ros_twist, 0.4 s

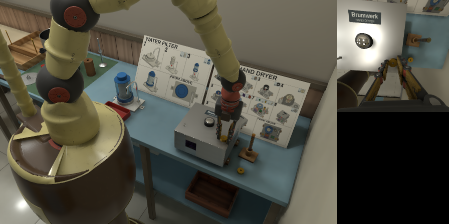R 472 -311 149, 2 1 -100, 33 -95 0, 26. Base. Camera -236 -665 969, 55 50 -67, 66 -75 -2

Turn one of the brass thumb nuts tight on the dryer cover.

twist: {linear: {x: 0.000, y: 0.000, z: 0.000}, angular: {x: 0.00, y: 0.00, z: 0.00}}
gripper: {position: 0.036}
cmd_vel: {linear: {x: 0.000, y: 0.000}, angular: {z: 0.000}}
